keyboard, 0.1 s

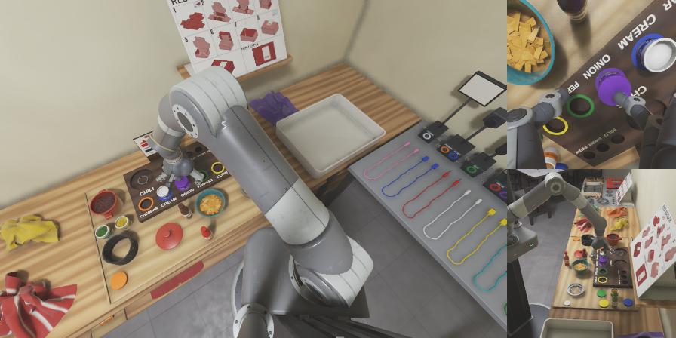R -289 816 424, 0 100 0, -97 0 23, 67, tips 0 -46 176, 30 122 160, 0 44 178, -30 122 159. Base. Camera 922, 0 86 51, 100 0 0

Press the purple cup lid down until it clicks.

> f3
